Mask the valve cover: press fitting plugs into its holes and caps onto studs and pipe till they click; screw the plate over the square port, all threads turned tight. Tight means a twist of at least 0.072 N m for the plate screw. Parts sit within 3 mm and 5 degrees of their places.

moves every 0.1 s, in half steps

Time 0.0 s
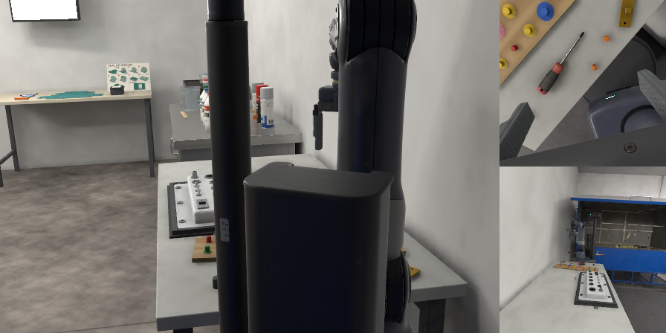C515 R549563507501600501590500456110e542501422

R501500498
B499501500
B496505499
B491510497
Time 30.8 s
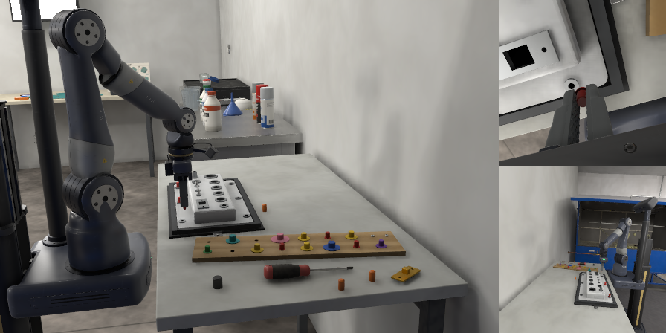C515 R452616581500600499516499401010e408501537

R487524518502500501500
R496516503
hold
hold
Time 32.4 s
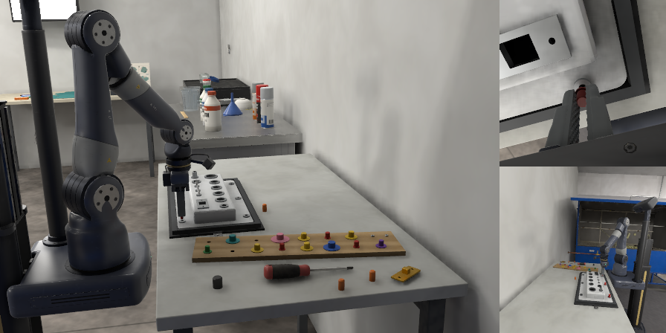C515 R451625583500600500516500401010e414501543

R500526500
R498524499
R501524498
R501526498
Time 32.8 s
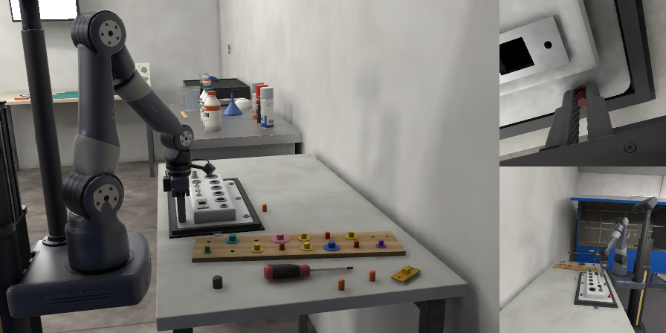C515 R451628583500600500516500401010e417502546

hold
hold
R500512500
R500502500500500500514
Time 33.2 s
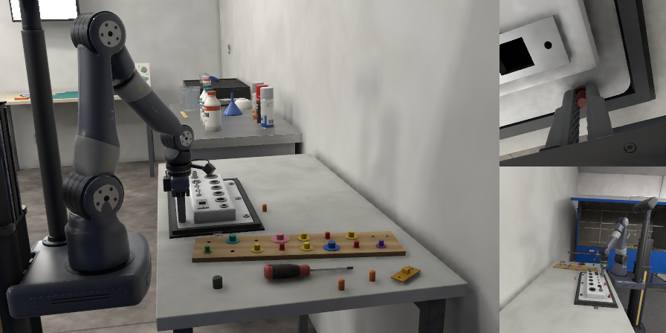C515 R451628583500600500516500401010e416502546

R500500500
hold
R499500497
R499496497
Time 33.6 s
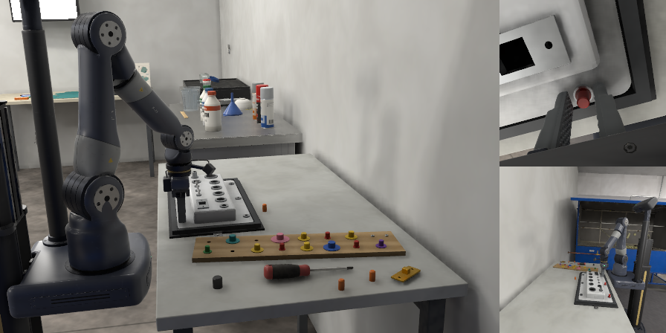C515 R451628583500600500516500401024e416502546

R501486498
R504474497
R515460487
R532452475
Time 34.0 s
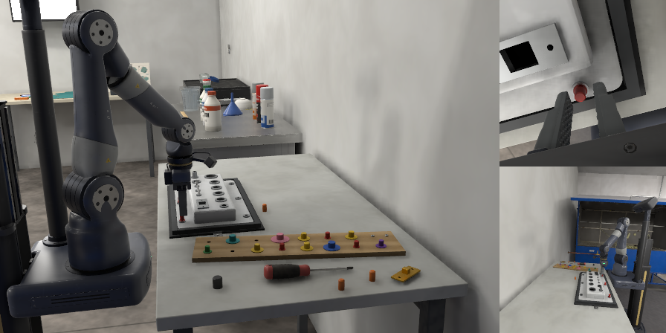C515 R452623582500600501516500401024e413501542

R555464460
R574486447
R582500440
R586502437
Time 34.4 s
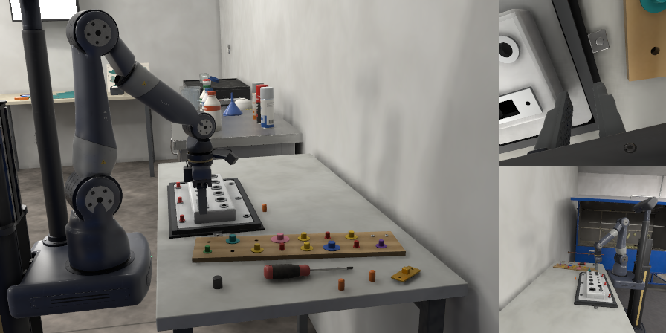C515 R469618570500600501516501401024e414501540

R585504439
R586506437
R586506437
R585504439
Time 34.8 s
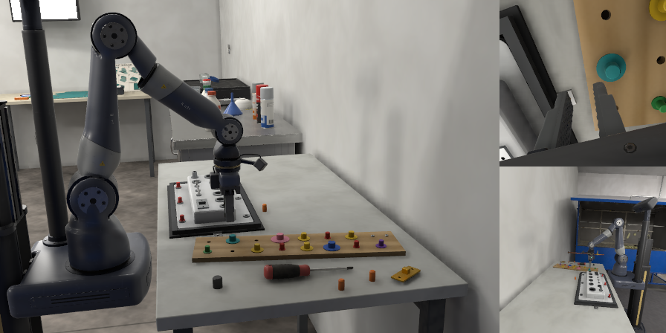C515 R487619557500600501516501401024e426503541

R585504439
R586506437
R585506439500500500500
R582506440
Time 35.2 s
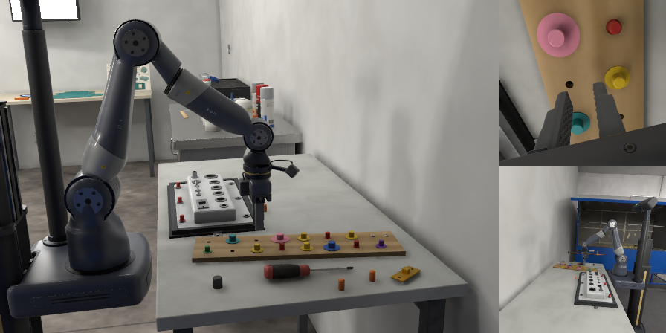C515 R503619546500600501516501401024e439507539

R575508445
R563512453
R542518469
R520518485
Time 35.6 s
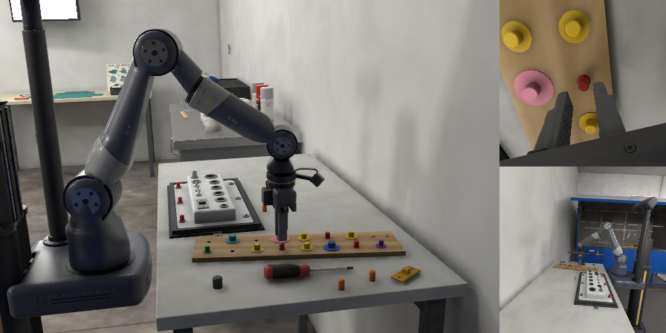C515 R517622536499600501516501401024e451512535

R504512495
hold
hold
hold
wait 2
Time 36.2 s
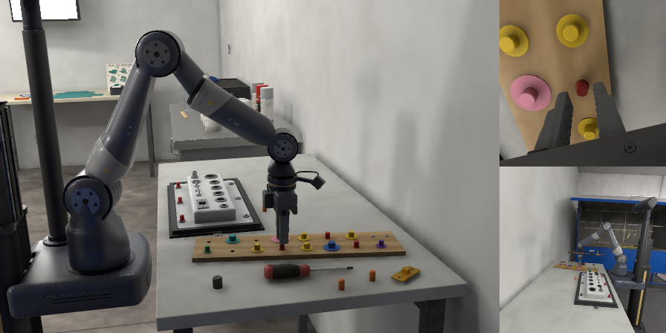C515 R518624535500600500516500401024e452513535

hold
R497498501
hold
R498498499
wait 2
R500508500
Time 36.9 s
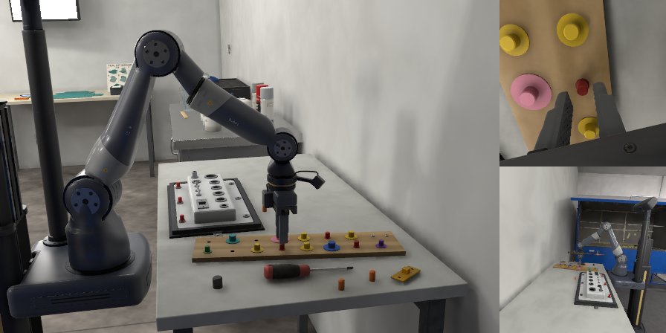C515 R517624535500600500516500401024e452513535

R500520500
R498526499
R498522499
R498512499
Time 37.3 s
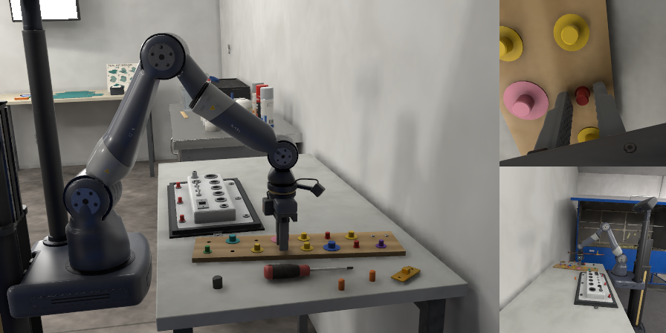C515 R518629535500600500516500401024e454514535

hold
R498500499
R498500499500500500476
hold
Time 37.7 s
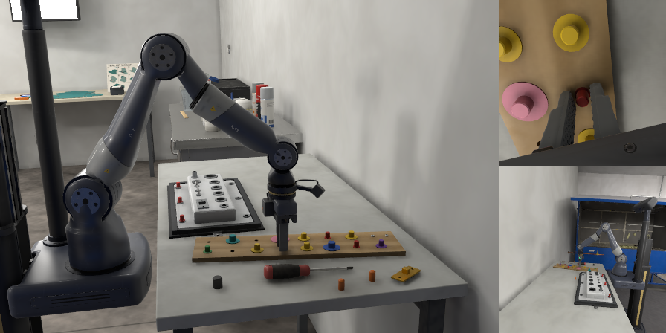C515 R518629535500600500516500401014e455514535

hold
hold
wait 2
R500486500
R499472502
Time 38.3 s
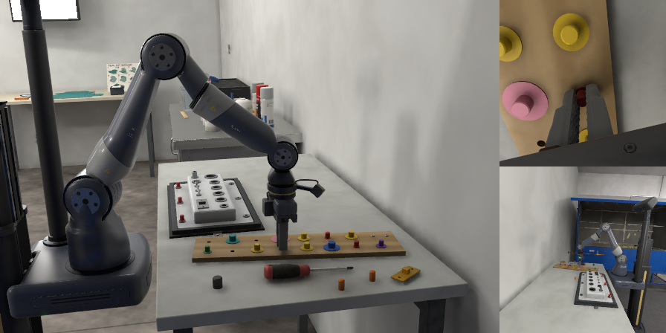C515 R517629535500600500516500401010e454514535

R493456519
R486448542
R477458571
R471478593
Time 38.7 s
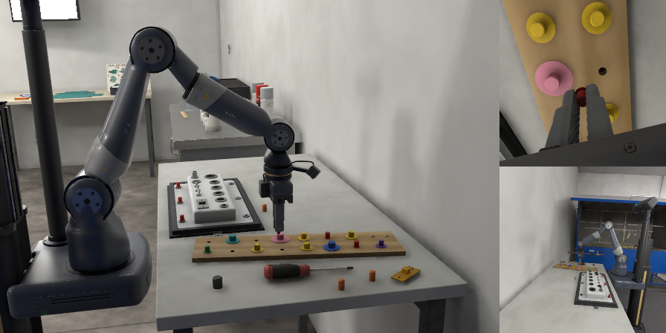C515 R515619544500600500516500401010e447510539

R467490602
R466494603
R468496604
R468496604
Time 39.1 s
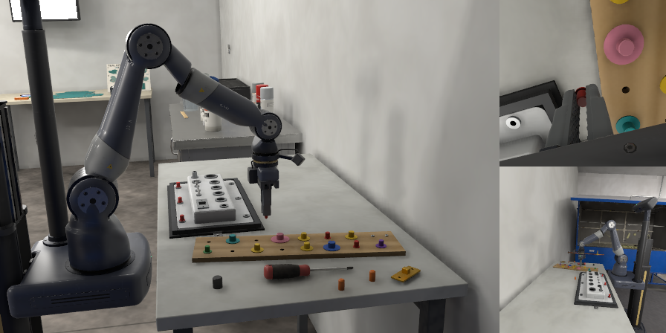C515 R508617567500600500516500401010e443509546

R467496602500500500500
R467496602
R468496602
R468496602
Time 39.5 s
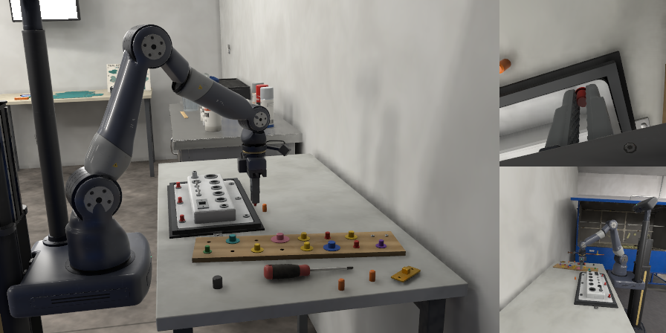C515 R502617587500600499516499401010e441510555

R468496602
R467496602
R468496602
R468496602
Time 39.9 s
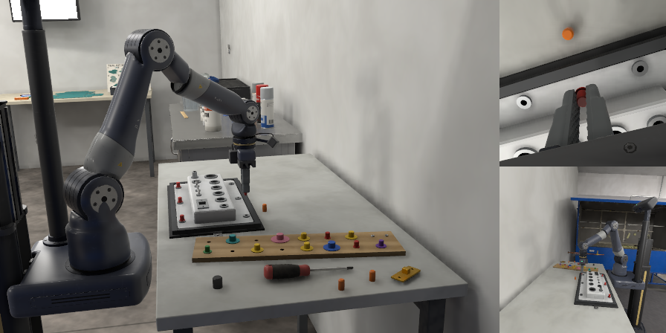C515 R495616609500600500516500401010e440512565

R470500594
R473504580
R482512551
R493516523
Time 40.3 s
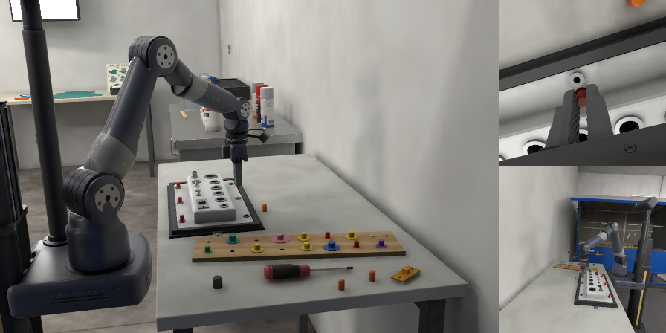C515 R488617628500600500516500401010e440516574

R497512505
hold
R499498497
hold
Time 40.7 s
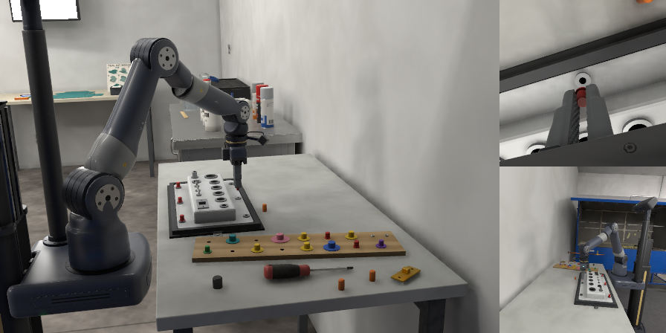C515 R488619630500600500516500401010e441517575

hold
hold
hold
R500498496
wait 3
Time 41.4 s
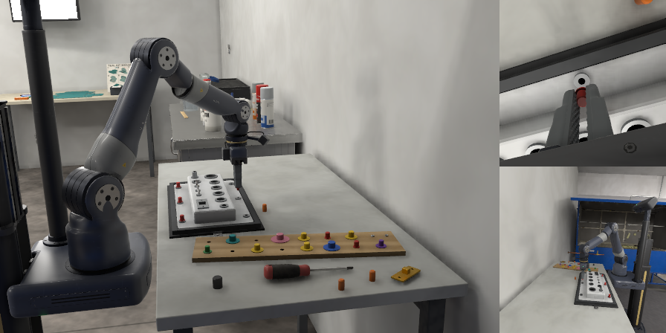C515 R488619630500600500516500401010e441517575

R498510499
R498524499
R498532499
R500532500
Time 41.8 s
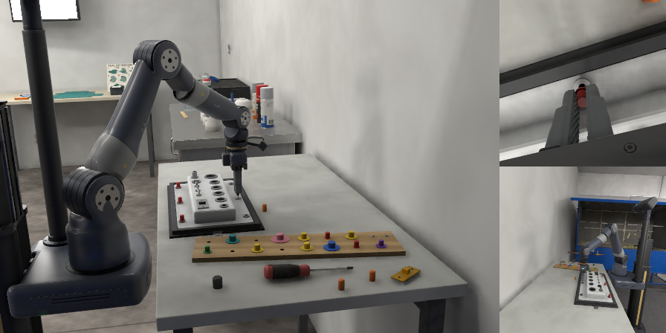C515 R488624630500600500516500401010e442519576

R501530498
R499528497
R499526497
R499534497
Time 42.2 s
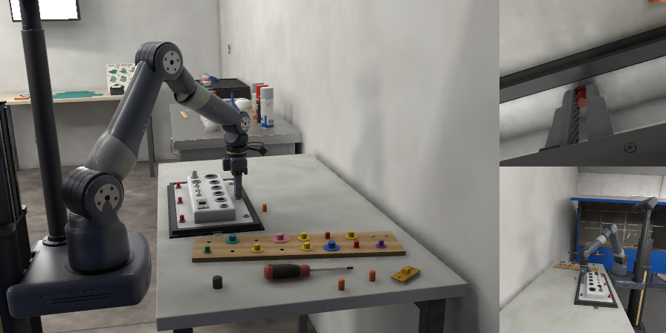C515 R488627630501600501516501401011e444520578

R499534497
hold
hold
R499516497
R499502497499500502514
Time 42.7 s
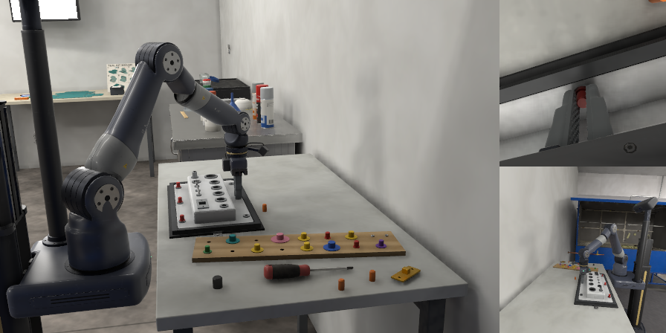C515 R488627630500600501516500401011e444520578

R499498497
hold
hold
R499496497
R499486497
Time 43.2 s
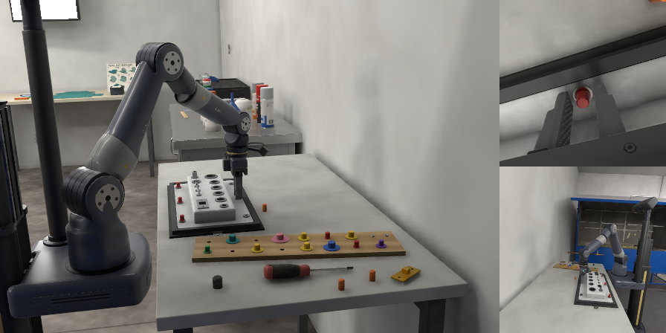C515 R488627630500600500516500401024e444520578

R501474494
R516466476
R533464454
R551474431
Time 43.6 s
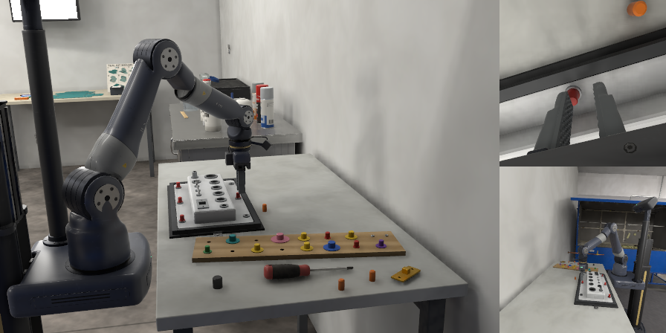C515 R492621626500600500516500401024e443517573

R558490417
R561498414
R562498412
R562500412
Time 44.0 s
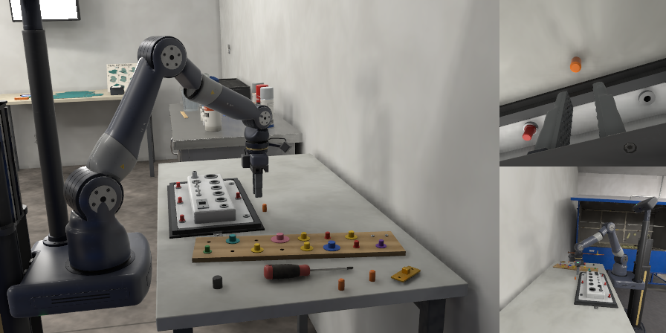C515 R505620608500600500516501401024e448516565

R562500412
R561500414
R561498414
R562500412
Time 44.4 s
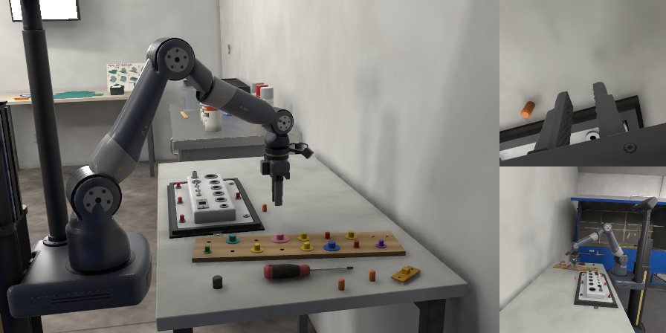C515 R519620589500600500516500401024e454517558

R564500413
R562500412
R561498414
R562500412
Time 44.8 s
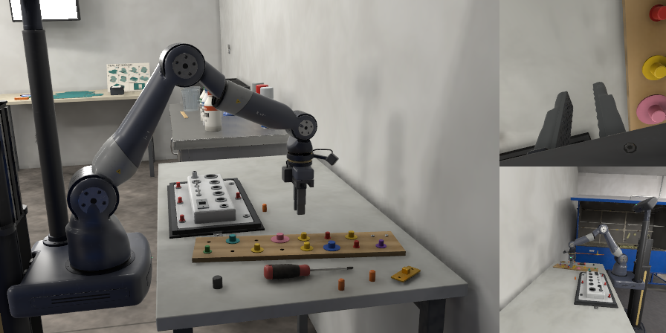C515 R531620573500600500516500401024e462521550

R560500416
R555504422
R548508432
R531514455
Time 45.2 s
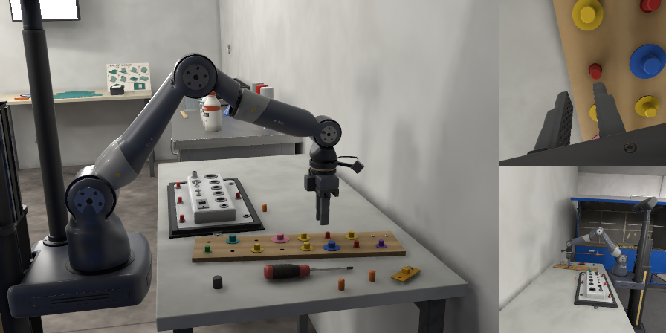C515 R545621554499600500516500401024e470527543

R515516478
R503512493
hold
hold
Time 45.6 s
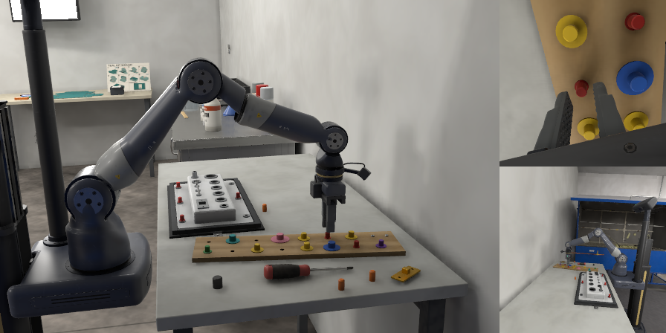C515 R547624551500600500516500401024e472529542

hold
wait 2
R497498501
hold
hold
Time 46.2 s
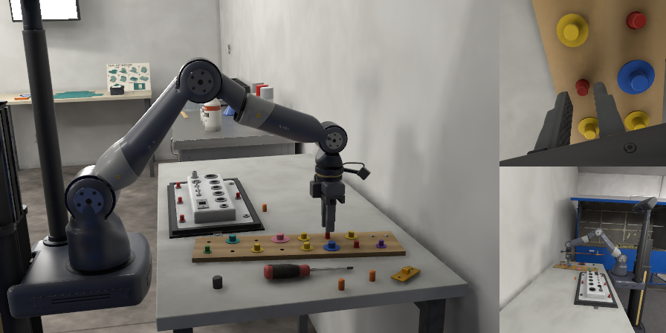C515 R547623551500600500516500401024e472528543

hold
R498508499
R498518499
R498524499
R498522499
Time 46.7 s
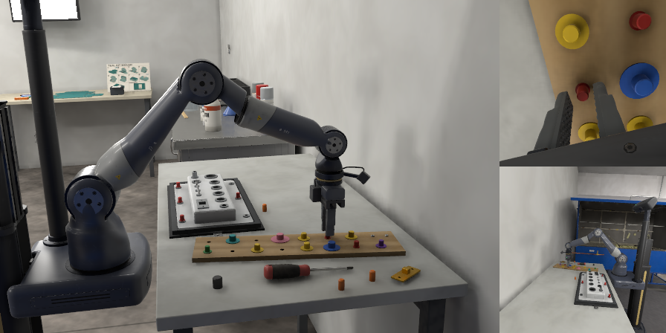C515 R547627551500600500516500401024e473530543

R498512499
R498502499
hold
R498498499501500498476
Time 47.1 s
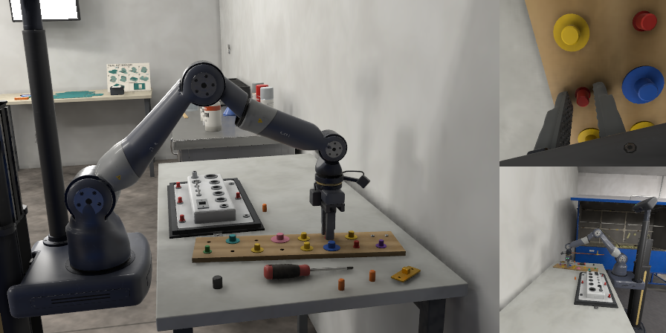C515 R547629551500600500516500401024e473530543

hold
hold
hold
hold
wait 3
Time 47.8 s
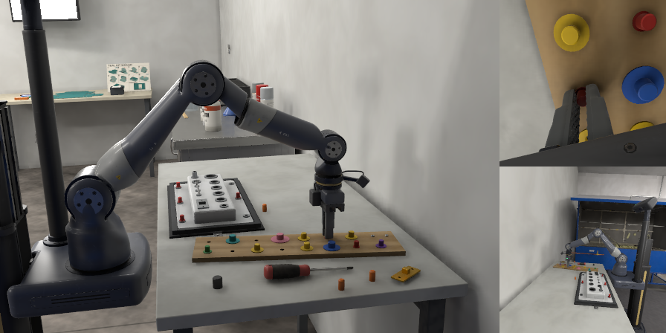C515 R547629551500600500516500401010e473530543

R498486499
R496472503
R489454519
R476448540
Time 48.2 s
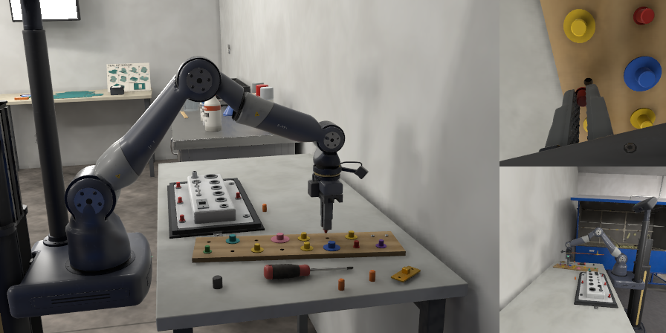C515 R546622554501600500516500401010e471528543

R462458566
R450478585
R447492592
R446494594
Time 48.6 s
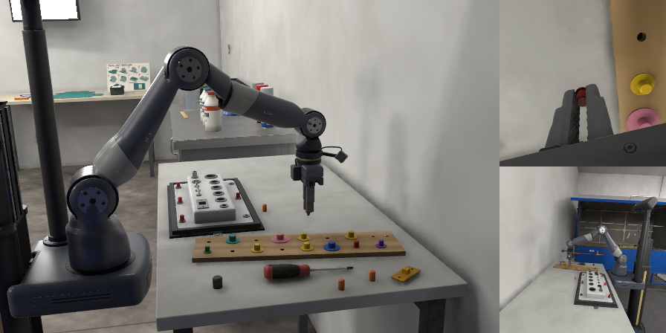C515 R537618570501600500516500401010e463522550

R445494596
R445496596
R446496594
R446496594
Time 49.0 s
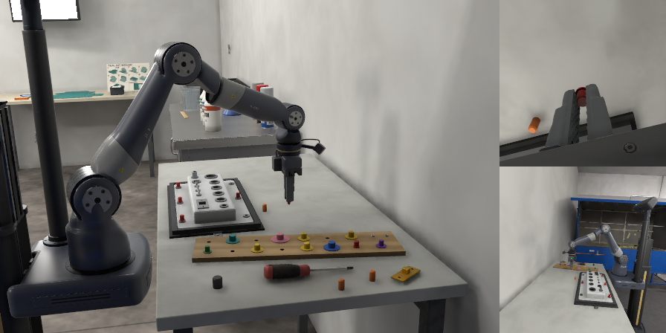C515 R524617593501600500516500401010e457520559

R445496596
R446496594
R446496594
R447496592
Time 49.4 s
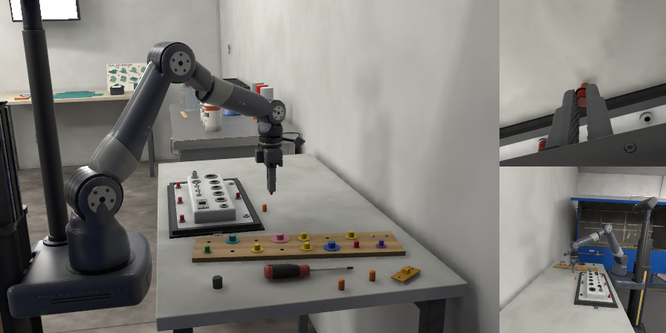C515 R512616614501600500516500401010e452520568

R446496594
R447496592
R446496594
R446496594
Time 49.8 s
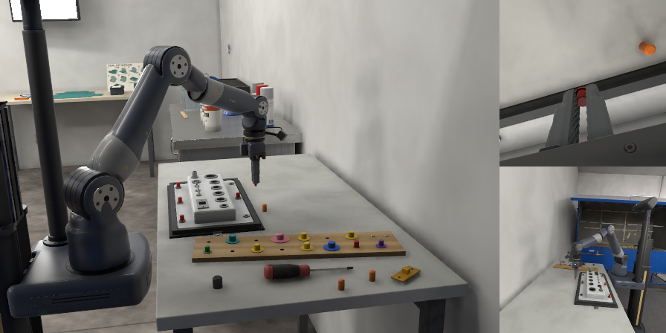C515 R502616632501600500516500401010e448522577

R446496594
R447496592
R446496594
R448496590499500502500
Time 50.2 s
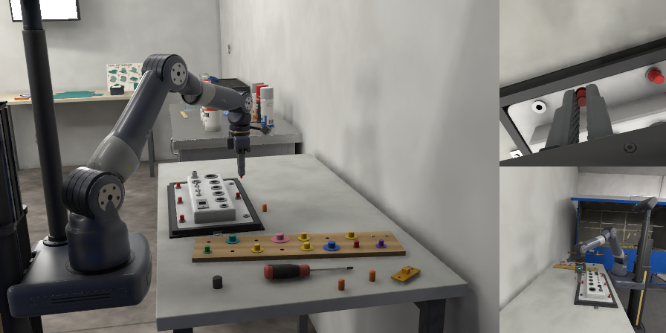C515 R491615653501600500516500401010e444528588

R451500588
R457506575
R470512548
R487516523
